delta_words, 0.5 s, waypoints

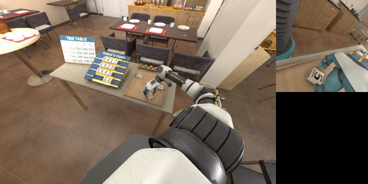R 113 628 483, 0 100 0, -94 0 -34, 50, tips 15 14 124, 23 79 126, 6 79 125, -10 40 66, -22 39 59. Base. Head -40 50. Camera 674, 1 78 62, 100 -2 0

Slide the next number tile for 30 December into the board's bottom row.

R right 1 down 25 tipaway 0 open 1t500500500i500500500m500500500r500500500l500500499 B501500500 E501500
